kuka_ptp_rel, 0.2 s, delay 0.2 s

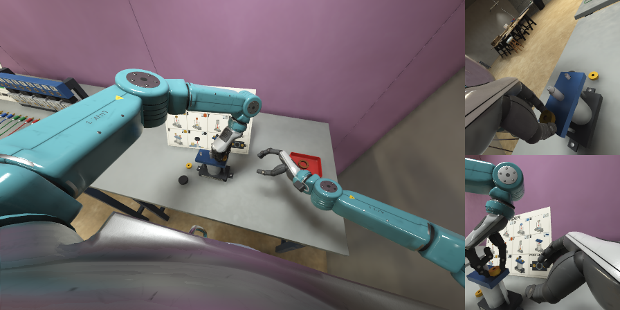R joints 44 43 -82 106 -34 -14 148, 427 -8 154, 2 87 -50, 98 9 19, 46, tips 15 17 125, 21 77 125, 4 77 125. L joints 85 10 -108 64 106 -103 -158, 427 138 142, 0 -1 -100, 86 -51 0, 11, tips 16 -29 124, 16 -64 125, 7 -45 62. Torso joints 438. Base. Head 14 54. Camera 102 18 634, 57 14 -81, 25 -97 0

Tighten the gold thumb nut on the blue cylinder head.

R: GRIP(46.3)
L: PTP_REL {A1 -0.11, A2 -0.30, A3 -0.03, A4 -0.55, A5 0.02, A6 -0.42, A7 -0.26}
L: GRIP(0.0)
